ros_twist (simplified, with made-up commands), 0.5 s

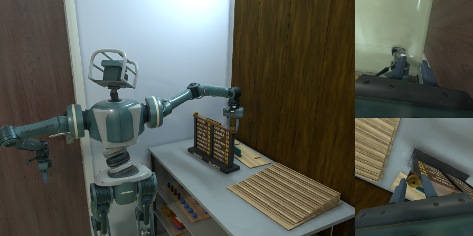R -111 -638 278, 0 -1 -100, 63 78 0, 37. L 168 412 7, 1 1 -100, 100 -1 1, 36. Base. Camera -1613 217 918, 90 -31 -32, -33 -94 -1

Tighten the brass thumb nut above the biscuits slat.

right_twist: {linear: {x: 0.000, y: 0.000, z: 0.001}, angular: {x: 0.00, y: -0.01, z: 2.21}}
right_gripper: {position: 0.037}
left_twist: {linear: {x: 0.000, y: 0.000, z: 0.000}, angular: {x: 0.00, y: 0.00, z: 0.00}}
left_gripper: {position: 0.036}
cmd_vel: {linear: {x: 0.000, y: 0.000}, angular: {z: 0.000}}
